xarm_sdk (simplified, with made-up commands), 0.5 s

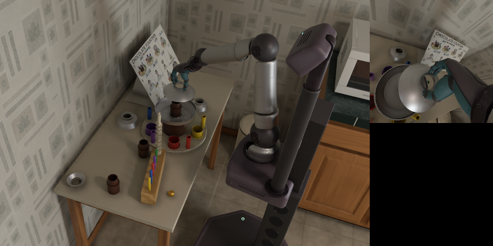R 529 -180 270, 0 -1 -100, 93 -37 1, 49, tips 15 14 124, 24 78 125, 6 78 125, -10 43 56, -22 42 51. Base. Camera -116 1192 1398, 30 -68 -67, -89 -46 7
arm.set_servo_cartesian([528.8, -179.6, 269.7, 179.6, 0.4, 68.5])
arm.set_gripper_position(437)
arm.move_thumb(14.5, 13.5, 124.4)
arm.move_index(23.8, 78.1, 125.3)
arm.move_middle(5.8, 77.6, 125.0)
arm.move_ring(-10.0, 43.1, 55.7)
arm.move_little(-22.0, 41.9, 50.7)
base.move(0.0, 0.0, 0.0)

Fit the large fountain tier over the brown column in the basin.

arm.set_servo_cartesian([525.7, -147.4, 230.6, 179.8, 0.3, 69.9])
arm.set_gripper_position(304)
arm.move_thumb(16.8, 42.8, 118.3)
arm.move_index(21.9, 61.6, 122.3)
arm.move_middle(5.8, 63.3, 121.0)
arm.move_ring(-10.1, 43.3, 55.6)
arm.move_little(-21.6, 41.9, 50.6)
